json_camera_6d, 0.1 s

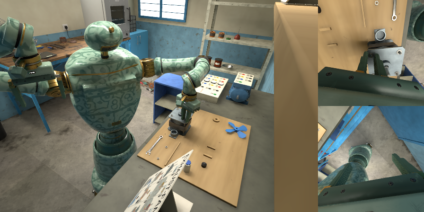R -402 -25 582, -3 83 56, -86 26 -44, 110. L 132 63 836, -3 83 56, -65 -44 62, 17. Base. Camera 633, 3 -83 -56
{"right": {"position": [-0.402, -0.025, 0.582], "rotation": [0.508, 0.495, -0.704, -0.861, 0.261, -0.437], "gripper": 0.110}, "left": {"position": [0.132, 0.063, 0.836], "rotation": [-0.762, 0.344, -0.549, -0.647, -0.445, 0.620], "gripper": 0.017}, "base": [0.000, 0.000, 0.000]}

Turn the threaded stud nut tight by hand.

{"right": {"position": [-0.402, -0.025, 0.582], "rotation": [0.508, 0.495, -0.705, -0.860, 0.261, -0.438], "gripper": 0.110}, "left": {"position": [0.133, 0.064, 0.835], "rotation": [-0.353, 0.516, -0.781, -0.935, -0.224, 0.275], "gripper": 0.017}, "base": [0.000, 0.000, 0.000]}
